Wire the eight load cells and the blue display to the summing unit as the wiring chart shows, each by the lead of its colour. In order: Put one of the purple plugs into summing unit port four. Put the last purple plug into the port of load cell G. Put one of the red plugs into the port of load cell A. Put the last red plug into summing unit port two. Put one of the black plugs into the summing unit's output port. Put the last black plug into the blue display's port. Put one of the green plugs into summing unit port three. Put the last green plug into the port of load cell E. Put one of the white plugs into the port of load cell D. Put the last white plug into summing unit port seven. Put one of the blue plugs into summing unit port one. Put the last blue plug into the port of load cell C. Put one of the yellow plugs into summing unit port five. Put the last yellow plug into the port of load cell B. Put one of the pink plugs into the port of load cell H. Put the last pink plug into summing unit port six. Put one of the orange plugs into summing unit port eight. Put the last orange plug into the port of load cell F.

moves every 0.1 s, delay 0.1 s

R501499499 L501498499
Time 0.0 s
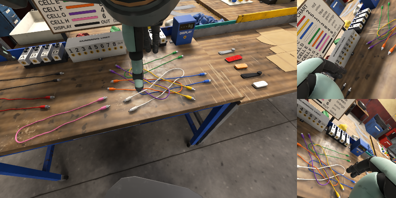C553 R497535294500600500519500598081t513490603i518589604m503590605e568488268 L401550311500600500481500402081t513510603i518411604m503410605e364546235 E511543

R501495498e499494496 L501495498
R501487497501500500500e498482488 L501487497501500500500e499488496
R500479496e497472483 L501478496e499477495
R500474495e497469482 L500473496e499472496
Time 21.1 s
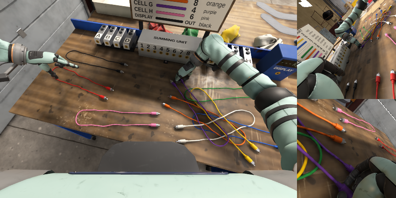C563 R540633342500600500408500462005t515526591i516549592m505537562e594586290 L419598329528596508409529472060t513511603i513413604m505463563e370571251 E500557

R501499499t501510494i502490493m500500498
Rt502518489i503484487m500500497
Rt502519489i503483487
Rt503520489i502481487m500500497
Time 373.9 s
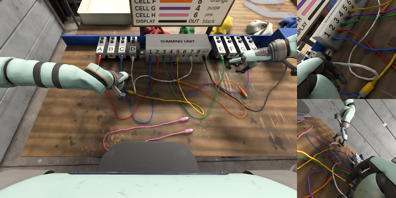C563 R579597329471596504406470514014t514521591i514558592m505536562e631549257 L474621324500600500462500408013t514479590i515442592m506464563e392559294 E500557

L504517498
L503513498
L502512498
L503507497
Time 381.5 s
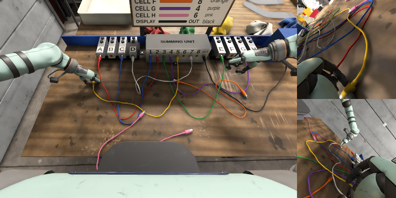C563 R579597329471596504406470514014t514521591i514558592m505536562e631549257 L431632337500600500400500500007t513475590i515448592m506463554e379558280 E500557

Lt500503500i499495500m500500505
L499497499t501497499i500502500m500500505e501496503
L499487499i500503500
L500476499
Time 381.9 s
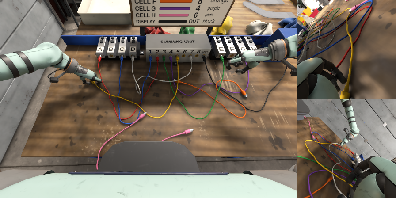C563 R579597329471596504406470514014t514521591i514558592m505536562e631549257 L431632337500600500400500500018t513481591i514440592m506463560e380557280 E500557

L500470499
L500469499
L500471499
L500476499
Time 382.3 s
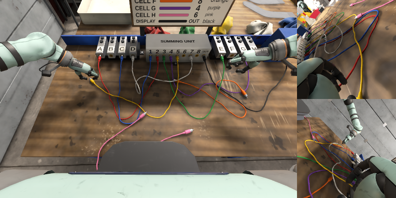C563 R579596329471596504406470514014t514521591i514558592m505536562e631549257 L431620337500600501400500500013t514479590i514442592m506463562e378551279 E500557

L500485499
hold
hold
hold
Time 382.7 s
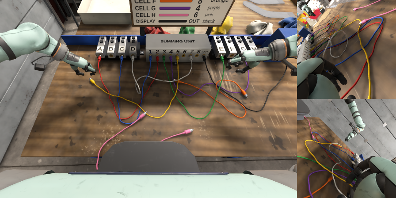C563 R579596329471596504406470514014t514521591i514558592m505536562e631549257 L431614337500600500400500500013t514479590i514442592m506463562e377548278 E500557

hold
hold
hold
hold
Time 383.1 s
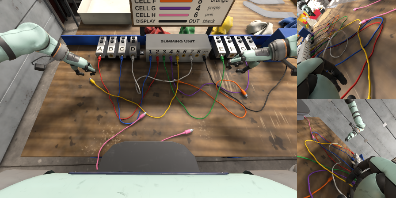C563 R579596329471596504406470514014t514521591i514558592m505536562e631549257 L431614337500600500400500500013t514479590i514442592m506463562e377548278 E500557

hold
hold
hold
L498499499500494500500
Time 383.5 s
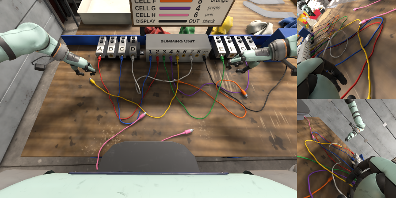C563 R579596329471596504406470514014t514521591i514558592m505536562e631549257 L431614337500600500400500500013t514479590i514442592m506463562e377548278 E500557

L496499500500487500500
L494499500500481500500
L493499500500477500500
L493498500500475500500e494487489
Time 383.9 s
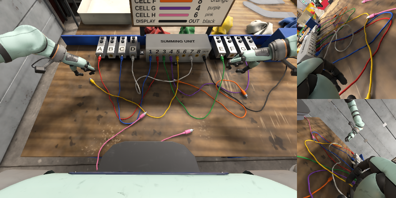C563 R579596329471596504406470514014t514521591i514558592m505536562e631549257 L430614337500600500401500483013t514479590i514442592m506463562e375546275 E500557

L493498501500474500500
L493498501501475500500
L493499500501477500500
L495498500500482499500
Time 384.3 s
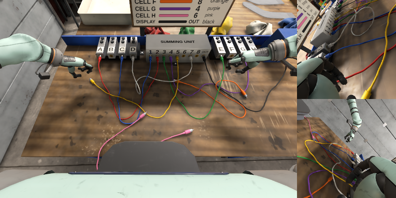C563 R579597329471596504406470514014t514521591i514558592m505536562e631549257 L427615338500600500415500447013t514479590i514442592m506463562e372541270 E500557

L496499500500487499500
hold
L500498499
hold
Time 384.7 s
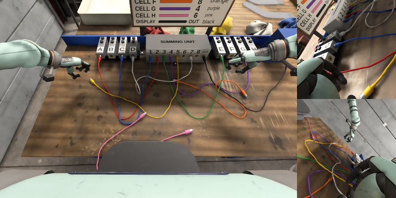C563 R579597329471596504406470514014t514521591i514558592m505536562e631549257 L425615339501600500428500431013t514479590i514442592m506463562e372539268 E500557

hold
hold
L503509500500498501500
L507519501500496501500
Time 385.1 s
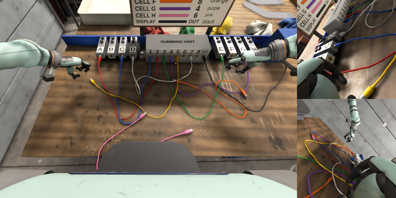C563 R579597329471596504406470514014t514521591i514558592m505536562e631549257 L425615338500600500427500431013t514479590i514442592m506463562e372539268 E500557

L509525501500495500500
L509526501500496500500
L507521500500497500500
L503516500
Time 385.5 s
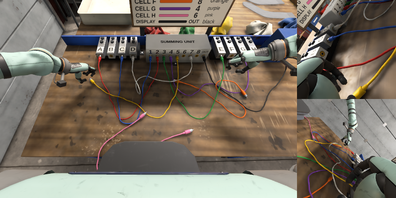C563 R579597329471596504406470514014t514521591i514558592m505536562e631549257 L429625339500600499432499427013t514479590i514442592m506463562e374544273 E500557

L501513499e504507507
L500512499
L500507499
hold
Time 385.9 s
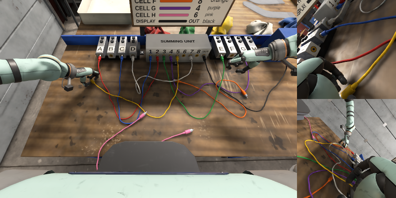C563 R579596329471596504406470514014t514521591i514558592m505536562e631549257 L430632339500600499433500426013t514479590i514442592m506463562e375547276 E500557

hold
Li500503500
Lt500498500i500505500
hold
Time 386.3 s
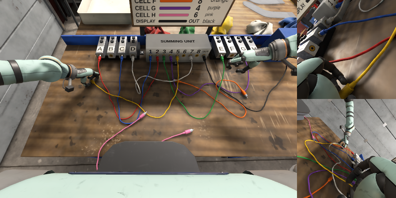C563 R579596329471596504406470514014t514521591i514558592m505536562e631549257 L430632339500600500433500426013t514478590i514443592m506463562e375547276 E500557

Lt500497500i500505500
Lt500497500i500505500
Lt500497500i500505500
Lt500497500i500505500
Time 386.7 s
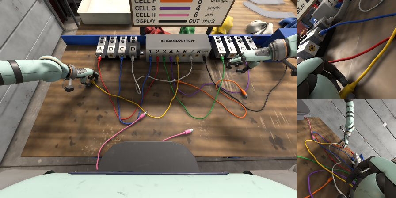C563 R579596329471596504406470514014t514521591i514558592m505536562e631549257 L430632339500600500433500426007t514475590i515449592m506463562e375547276 E500557

Lt500497500
Lt501498499i501504498
Lt501490495i502511493m500500498
Lt502482490i504517487m500500497
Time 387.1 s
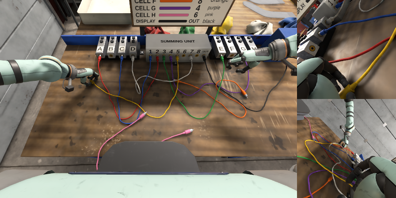C563 R579596329471596504406470514014t514521591i514558592m505536562e631549257 L430632339500600500433500426004t515474591i515452592m506463562e375547276 E500557

Lt502481489i504517487
Lt503480489i505519487m500500497
Lm500500497
hold
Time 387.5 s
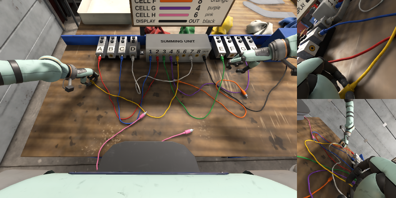C563 R579596329471596504406470514014t514521591i514558592m505536562e631549257 L430632339500600500433500426002t515472590i515453592m506463558e375547276 E500557

Li505519485m500500497
hold
hold
Lm500500498
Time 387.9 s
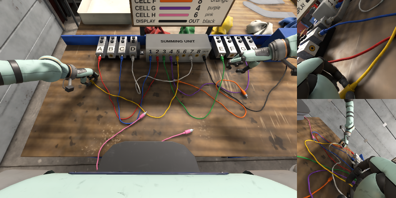C563 R579596329471596504406470514014t514521591i514558592m505536562e631549257 L430632339500600500433500426002t515473590i515453592m506463555e375547276 E500557

hold
hold
L500490499m500499499
L500480499
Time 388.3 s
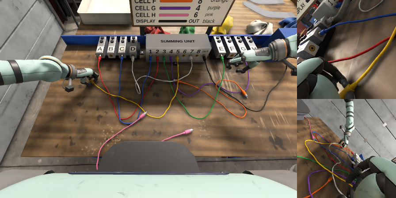C563 R579596329471596504406470514014t514521591i514558592m505536562e631549257 L430632339500600500433499426002t515473590i515453592m506463553e375547276 E500557

L500470499
L503464500500502500500
L510468503500511500500
L518477506500521500500
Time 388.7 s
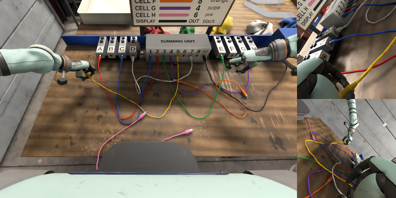C563 R579596329471596504406470514014t514521591i514558592m505536562e631549257 L431619340499600500430500428002t515472590i515453592m506462553e374541273 E500557

L523486508500526500500
L525494509500528500500
L525497509500528499500
L524497508500527499500
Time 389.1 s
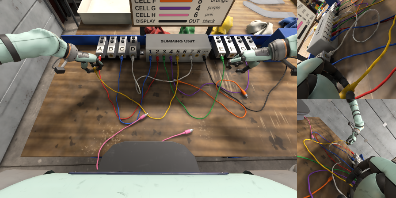C563 R579596329471596504406470514014t514521591i514558592m505536562e631549257 L441615344499600500408499461002t515472590i515453592m506462553e378544280 E500557

L524500509500527500500
L522504512500524500500
L513510514500515500500
L505513513
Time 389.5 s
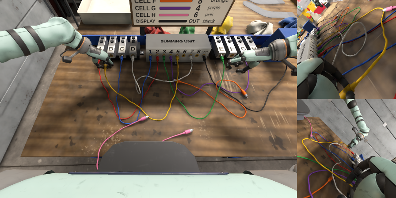C563 R579596329471596504406470514014t514521591i514558592m505536562e631548257 L450616349500600500400500497002t515472590i515453592m506462553e388552291 E500557

L501509507
L499502501501500500500e504499504
Le502497502
hold
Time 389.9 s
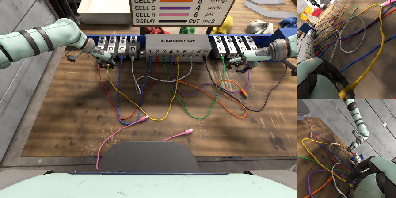C563 R579596329471596504406470514014t514521591i514558592m505536562e631548256 L451620352500600500400500500002t515472590i515453592m506462553e392555294 E500557

L499499501
L499502510498501501500
L500503519496502501500
L500503522496502500500
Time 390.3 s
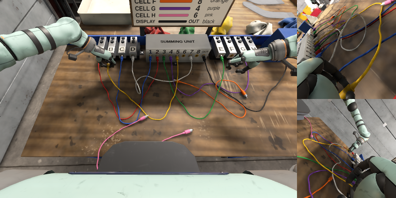C563 R579597329471596504406470514014t514521591i514558592m505536562e631549257 L451621355499600498400499501002t515472590i515453592m506462553e395556296 E500557

L500502520497502500500e529515515
L500500516e524513511
L500499511500500500500e519508508
L499498509e516506507
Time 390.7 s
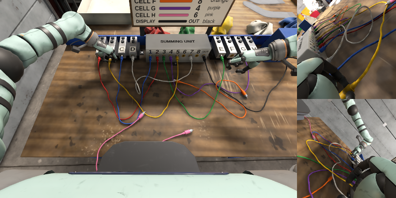C563 R579597329471596504406470514014t514521591i514558592m505536562e631548256 L451622363500600493400500503002t515472590i515453592m506462553e406561302 E500557

L499498508e516505506
L499499509e518504507
L498498511e520503507
hold
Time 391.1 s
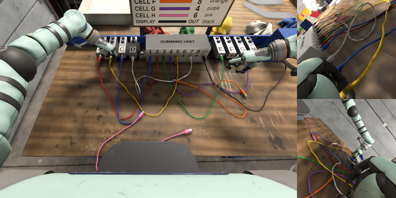C563 R579597329471595504406470514014t514521591i514558592m505536562e631549258 L451622367500600493400500503002t517472590i515453592m506462553e412563305 E500557

L498499505
hold
hold
Lt499481489
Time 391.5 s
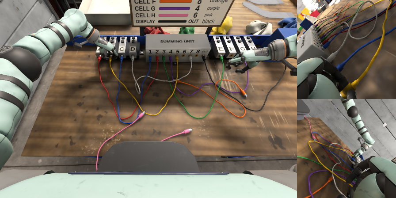C563 R579597329471595504406470514014t514521591i514558592m505536562e630549258 L451622369499600494400500503002t518472590i515453592m506462553e414564306 E500557

hold
hold
hold
hold
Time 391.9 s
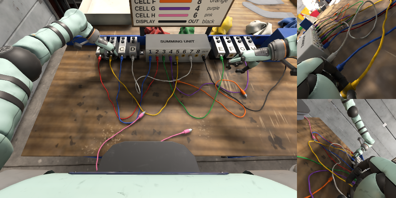C563 R579597329471595504406470514014t514521591i514558592m505536562e630549258 L451622369499600494400500503002t518472590i515453592m506462553e414564306 E500557

hold
L498498499
L498498497
L498498497
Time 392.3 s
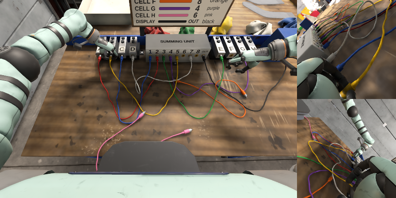C563 R579597329471595504406470514014t514521591i514558592m505536562e630549258 L451622368499600494400500503002t517472590i515453592m506462553e413564305 E500557

hold
hold
Lt499485492i503516489
Lt500495498i501506497
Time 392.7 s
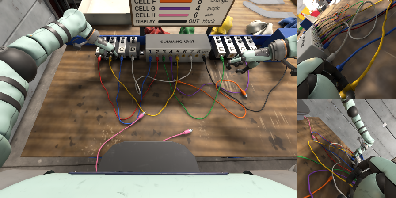C563 R579597329471595504406470514014t514521591i514558592m505536562e631549257 L451622367499600494400500503002t516472590i515453592m506462553e412563304 E500557

Lt501501500i500499500
Lt501501500
Lt500502500i500499500
L499499498t500502499i500499499
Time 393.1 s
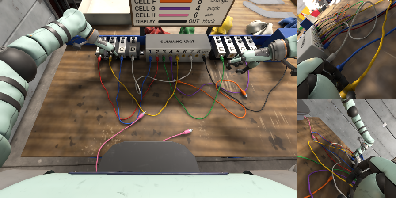C563 R579597329471596504406470514014t514521591i514558592m505536562e631549257 L451622367500600494400500503005t516474590i515450593m506462553e412563304 E500557

Lt499505501i499494499m500500501
Lt498504500i499494499m500501505
Lt498502500m500502506
Lt499499500i500499500m500501506
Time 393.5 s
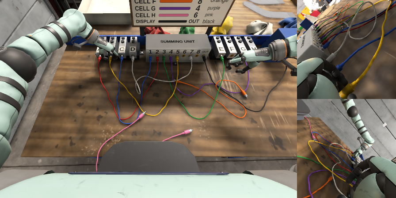C563 R579597329471596504406470514014t514521591i514558592m505536562e631549257 L451622367500600494400500503011t515478591i514445592m506463555e412563304 E500557

L499497498m499500505
L499489495
L500479490t500502500i500498500
L500476481502500500500m500500501
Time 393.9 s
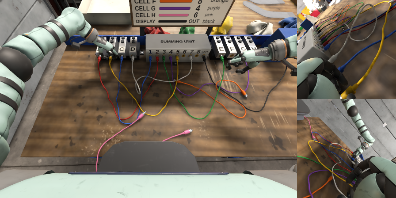C563 R579597329471595504406470514014t514521591i514558592m505536562e631549256 L451619366499600494400500503010t515477591i515445592m505464561e410562303 E500557

L499477473504500500500m500500501
L499481472504500499500
L499485478502500499500
L499492487
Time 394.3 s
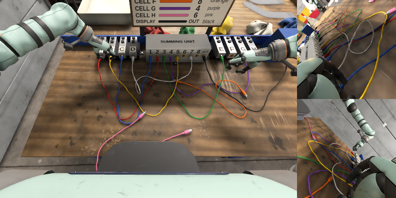C563 R579597329471595504406470514014t514521591i514558592m505536562e631549257 L451610356499600500400499502013t514479590i514443592m505464562e396557297 E500557

L500497495500501499500
hold
hold
L500499499500500500500
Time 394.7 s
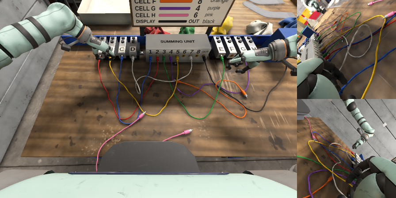C563 R579597329471596504406470514014t514521591i514558592m505536562e631549257 L451609354500600500400500503013t514479590i514443592m505464562e393557294 E500557

hold
L499498499 B495496500
B485486500
B475475501
B467467501
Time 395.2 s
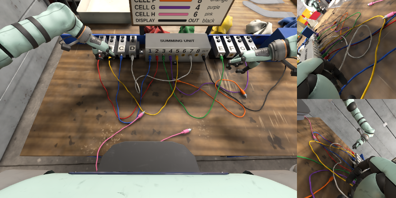C563 R580597328471596504405471515014t514521591i514558592m505536562e633548254 L452610353500600499400500503013t514479590i514443592m505464562e395556292 E500557

B463464501
B463464501
B468469501
B477477501
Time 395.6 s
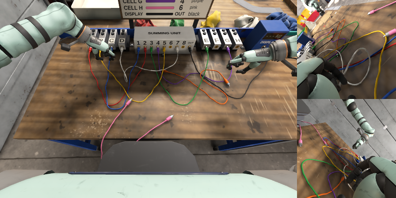C563 R579597329470595505406470514014t514521591i514558592m505536562e630548258 L451609354499600500400499503013t514479590i514443592m505464562e392556296 E500557

B489488500
hold
hold
hold
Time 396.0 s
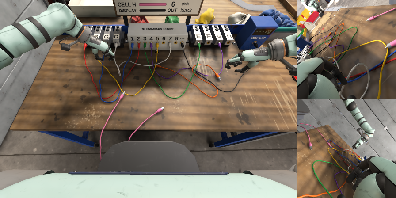C563 R578597330470595504406470514014t514521591i514558592m505536562e629549259 L450609355500600500400500503013t514479590i514443592m505464562e392557296 E500557

hold
hold
hold
hold
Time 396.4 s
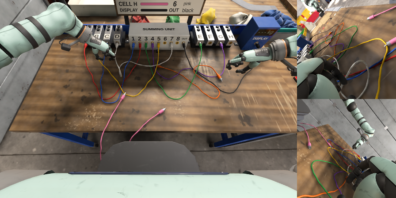C563 R579597329471596504406470514014t514521591i514558592m505536562e631548257 L451609354500600500400500503013t514479590i514443592m505464562e393556294 E500557

hold
hold
hold
hold
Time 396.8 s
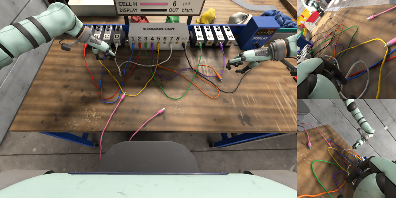C563 R579597329471596504406470514014t514521591i514558592m505536562e631549257 L451609354500600500400500503013t514479590i514443592m505464562e393557294 E500557

hold
hold
L509500492500505500500
L520501484500511500500
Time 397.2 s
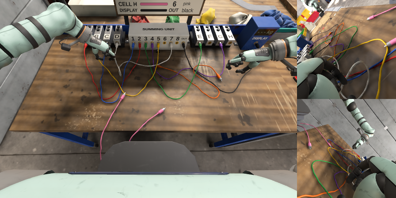C563 R579597329471596504406470514014t514521591i514558592m505536562e631549257 L451609354500600500400500503013t514479590i514443592m505464562e393557295 E500557

L530501476500517500500
L538501470500520500500
L541501468500522500500
L542502467500523499500
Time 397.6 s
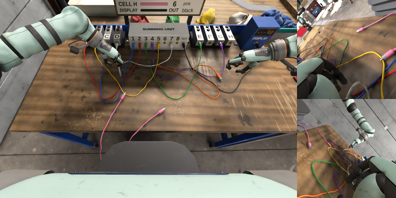C563 R579597329471596504406470514014t514521591i514558592m505536562e631549257 L464610345499600500403499526013t514479590i514443592m505464562e397558297 E500557

L542502467499523499500
L541501467499523500500
L541501467500523500500e532502515
L541502467500522500500
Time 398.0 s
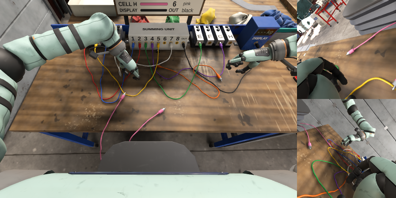C563 R579597329471596504406470514014t514521591i514558592m505536562e631549257 L482612331500600500418500558013t514479590i514443592m505464562e408561303 E500557

L541502468500522500500
L541502468500523499500
L540502468499522499500
L537501470500520500500
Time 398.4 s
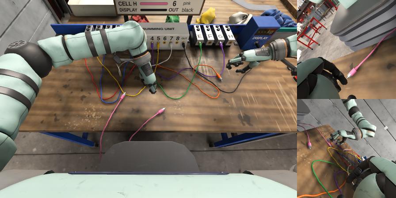C563 R579596329471596504406470514014t514521591i514558592m505536562e631548257 L501613317500600500443500582013t514479590i514443592m505464562e424563308 E500557

L529501476500516500500
L520500483500511499500
L509499490500506499500
hold
